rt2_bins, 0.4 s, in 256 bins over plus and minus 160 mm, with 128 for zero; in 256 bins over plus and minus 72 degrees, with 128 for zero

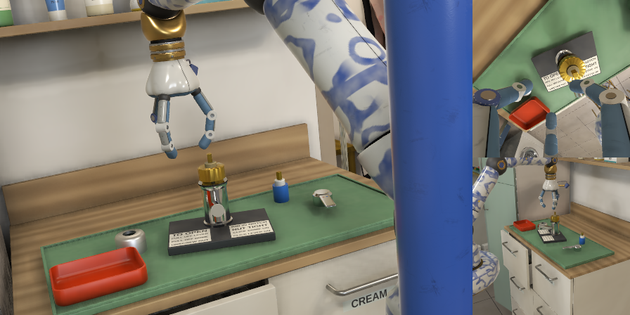R 602 55 1064, 0 1 -100, -97 -23 0, 61, tips 0 -39 147, 33 19 147, -33 19 146. Base. Camera -303 412 1278, 86 -44 -25, -48 -87 -12

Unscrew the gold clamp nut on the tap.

0 122 95 104 128 128 105 145 128 128 128 128 128 128 128 128 128 128 128 128
